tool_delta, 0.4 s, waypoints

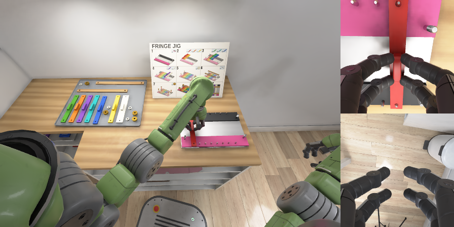R 562 561 191, 0 100 -1, -20 0 98, 18, tips 18 -17 147, 18 17 146, -18 17 146, -18 -17 146. L 107 611 375, 0 100 0, -100 0 -2, 7, tips 18 11 146, 18 -12 146, -18 -11 146, -18 11 146. Base. Camera 655, 0 81 59, 100 0 0

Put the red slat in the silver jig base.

R500500500500500500501i500500500m500500500r500500500 L501500494500500500503t500502500i500498500m500498500r500502500 B500500500
